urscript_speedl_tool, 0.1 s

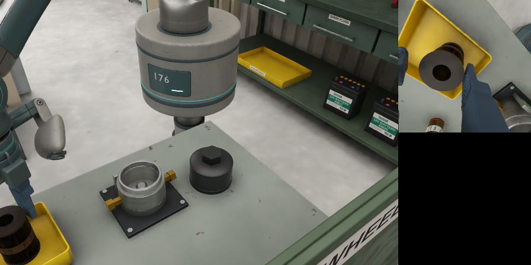R -303 487 381, 1 100 1, 49 -1 87, 83. Base. Camera 567, 1 62 78, 100 -1 0

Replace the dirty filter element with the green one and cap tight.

speedl(in_tool([-0.027, 0.032, -0.153, 0.00, 0.00, 0.00]), a=5)
rq_move(20)
set_base([0.000, 0.000, 0.00])
